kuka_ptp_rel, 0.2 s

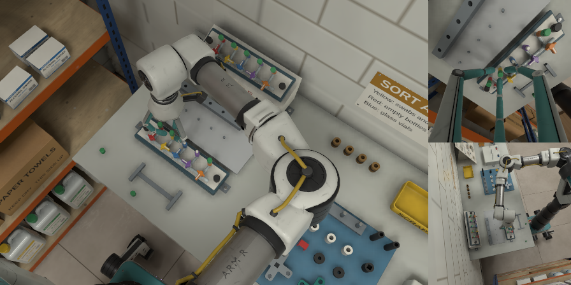R joints 86 16 -99 86 -92 79 60, 484 66 70, -1 1 -100, -98 -18 1, 25, tips 0 -19 199, 16 10 199, -16 10 199. Torso joints 489. Base. Camera 191 -249 1006, 32 20 -92, 54 -84 0

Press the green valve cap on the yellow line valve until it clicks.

GRIP(29.9)
SET_middle({middle_x -0.3, middle_y 0.3, middle_z 1.0})
